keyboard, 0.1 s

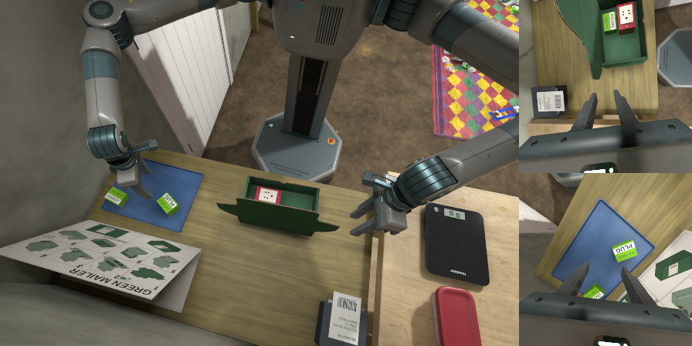R -388 781 330, -6 100 1, 23 2 -97, 77. L 243 724 180, -26 96 -9, 17 14 98, 40. Base. Camera 896, -3 91 42, 100 3 0

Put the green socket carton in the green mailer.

R> a24 f4 s2 e7 x2
